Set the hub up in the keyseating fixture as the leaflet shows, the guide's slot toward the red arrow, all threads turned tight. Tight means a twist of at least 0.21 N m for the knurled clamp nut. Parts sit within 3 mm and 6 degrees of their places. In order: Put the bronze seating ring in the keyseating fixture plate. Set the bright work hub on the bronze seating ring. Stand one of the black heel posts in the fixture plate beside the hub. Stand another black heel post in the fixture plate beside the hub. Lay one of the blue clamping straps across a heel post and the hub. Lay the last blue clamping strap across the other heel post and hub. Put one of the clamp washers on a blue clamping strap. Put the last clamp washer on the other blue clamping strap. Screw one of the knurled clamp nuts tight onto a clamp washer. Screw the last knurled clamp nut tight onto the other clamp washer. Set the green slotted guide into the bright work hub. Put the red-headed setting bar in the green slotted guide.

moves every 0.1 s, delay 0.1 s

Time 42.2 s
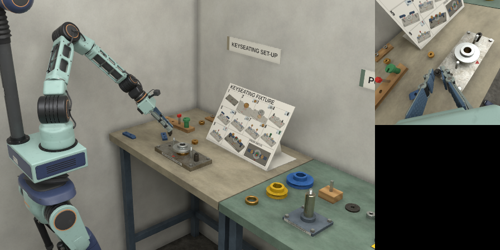C523 R482717768564577498496501400021e378603746

R499512484500504500500
R500513495500502500500
R500509500
hold
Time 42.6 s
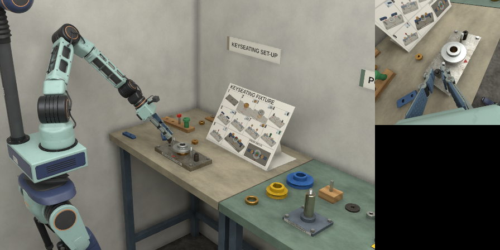C523 R481723760564577493489500401021e377607749

hold
hold
R500500500
R500501500
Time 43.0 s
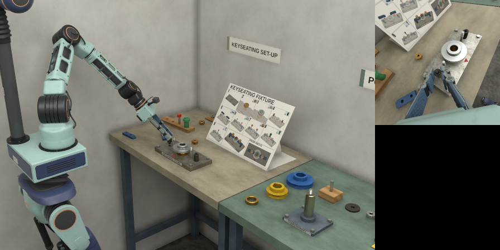C523 R481723760564577493489501401021e377607749

R500503501
R500504501
R500504500
R499504500
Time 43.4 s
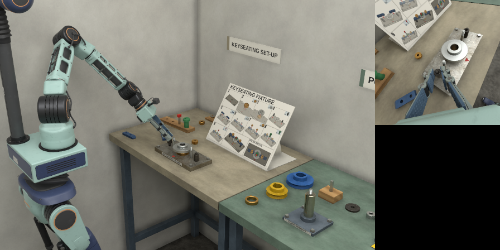C523 R481725760564577493489501401021e377608749

R499505500
R500505500
R500505500
R500505500
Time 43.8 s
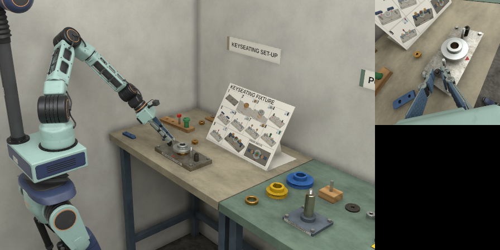C523 R481727760564577493489500401021e377610751

R500504500
R500502500
hold
hold
R500501500500500501510
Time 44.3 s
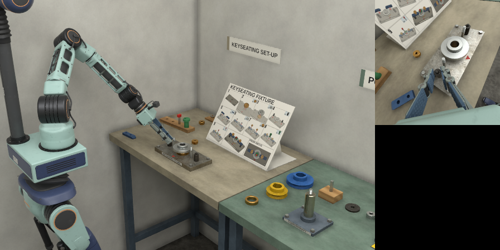C523 R481728760564577493489501401021e378611751

R500501500500500501509
R500500500
hold
hold
